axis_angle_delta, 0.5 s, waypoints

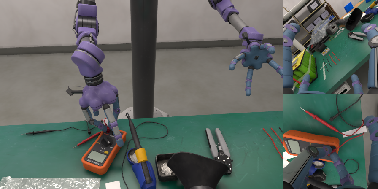R 672 -321 63, 19 11 -98, -27 96 5, 1, tips 0 -10 179, 115 0 177, -1 11 179, -115 0 177. L 626 316 156, 89 -46 -7, -45 -88 13, 195, tips 0 110 179, 110 0 179, 0 -110 179, -110 0 179. Camera 1329 -363 723, -76 20 -62, 25 97 0

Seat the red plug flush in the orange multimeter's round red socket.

right position: 0.0 0.0 0.0; gripper: 0.0; thumb: 0.0 2.3 -1.5; index: 0.0 0.0 0.0; middle: 0.1 -3.2 -2.3; ring: 0.1 0.0 0.0
left position: 0.0 0.0 0.0
